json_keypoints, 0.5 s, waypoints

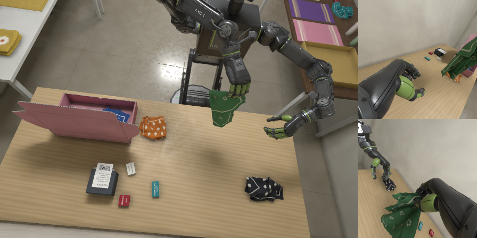R 496 -3 467, 24 11 -97, 84 48 26, 0, tips 17 49 122, 20 66 125, 4 57 127, -12 56 121, -27 58 109. L 539 203 310, -24 -68 -69, -93 36 -3, 34, tips 15 -22 125, 21 -71 126, 4 -72 125, -13 -72 121, -28 -74 109. Base. Camera 931 -247 1082, -43 5 -90, -9 99 10
{"right": {"points": [467.7, -15.7, 582.4, 487.8, -7.7, 463.9, 504.6, 1.9, 469.1], "thumb": [17.2, 48.9, 121.8], "index": [20.4, 66.4, 124.8], "middle": [3.7, 56.6, 126.6], "ring": [-12.1, 56.0, 121.5], "little": [-27.2, 58.1, 109.2]}, "left": {"points": [567.6, 285.2, 393.2, 513.6, 213.0, 309.5, 563.9, 193.5, 311.3], "thumb": [15.3, -22.4, 124.7], "index": [20.8, -71.0, 125.6], "middle": [4.2, -71.8, 125.4], "ring": [-12.7, -72.1, 121.3], "little": [-27.6, -74.1, 109.3]}, "base": [0.0, 0.0, 0.000]}

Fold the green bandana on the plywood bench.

{"right": {"points": [476.2, -17.1, 596.7, 504.2, -11.6, 479.7, 522.5, -6.3, 486.0], "thumb": [16.9, 60.0, 116.5], "index": [20.2, 59.9, 123.1], "middle": [4.3, 48.2, 122.7], "ring": [-12.1, 56.4, 121.5], "little": [-27.2, 58.5, 109.2]}, "left": {"points": [545.6, 296.6, 337.6, 503.8, 197.6, 277.7, 557.0, 188.8, 279.5], "thumb": [15.1, -21.6, 124.7], "index": [20.8, -71.5, 125.6], "middle": [4.2, -71.7, 125.4], "little": [-27.8, -74.5, 109.0]}}
